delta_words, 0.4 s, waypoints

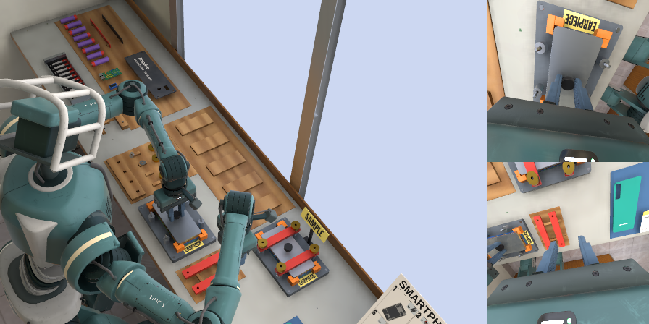R 52 1373 846, 0 100 -1, 54 -1 -84, 40. L -113 1504 1054, 0 100 0, -84 0 -54, 23. Base. Camera 1545, 4 77 64, 100 -5 0

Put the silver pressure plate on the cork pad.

R right 0 tipaway 0 L down 2 close 6 B500501500
